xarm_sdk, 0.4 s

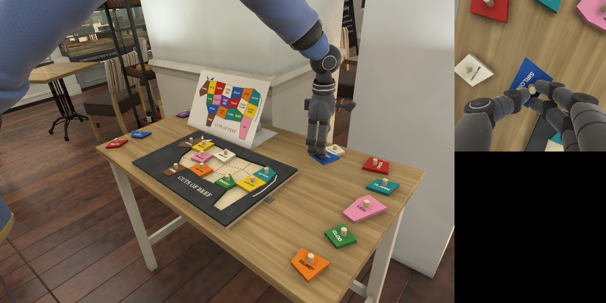R 272 -1048 84, 0 0 -100, -82 57 0, 1, tips 0 -12 176, 15 16 179, -15 9 177. Base. Camera -459 -751 529, 87 -2 -49, -8 -99 -10
arm.set_servo_cartesian([271.7, -1048.3, 83.9, -180.0, -0.3, -124.6])
arm.set_gripper_position(8)
arm.move_thumb(0.0, -11.6, 176.4)
arm.move_index(15.2, 15.9, 178.5)
arm.move_middle(-15.2, 8.8, 177.3)
base.move(0.0, 0.0, 0.0)

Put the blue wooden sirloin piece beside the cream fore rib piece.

arm.set_servo_cartesian([288.7, -1003.3, 92.4, -180.3, -0.4, -154.7])
arm.set_gripper_position(3)
arm.move_thumb(0.0, -8.1, 175.0)
arm.move_index(15.2, 10.7, 176.6)
arm.move_middle(-15.2, 9.0, 177.2)
